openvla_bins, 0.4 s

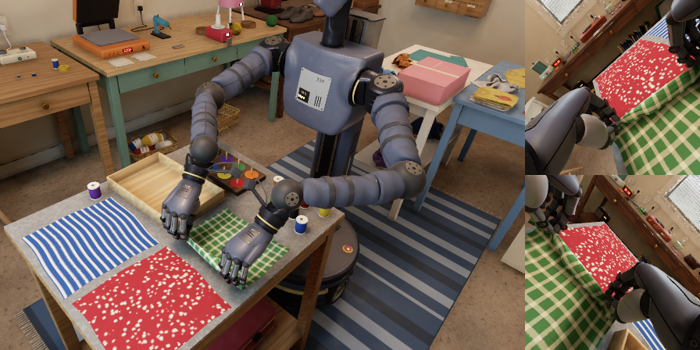R -197 150 952, -12 87 48, -37 41 -83, 0, tips 17 47 120, 22 59 125, 4 55 123, -12 54 122, -27 56 109. L -67 226 861, -19 85 50, 72 -22 65, 0, tips 17 -45 121, 21 -59 125, 4 -57 124, -12 -53 122, -28 -55 109. Base. Camera 1525, 7 -80 -59

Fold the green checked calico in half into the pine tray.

121 143 131 128 128 128 0 128 128 128 128 128 128 128 128 128 128 128 128 128 128 128 121 143 131 128 128 128 0 128 128 128 128 128 128 128 128 128 128 128 128 128 128 128 128 128 128
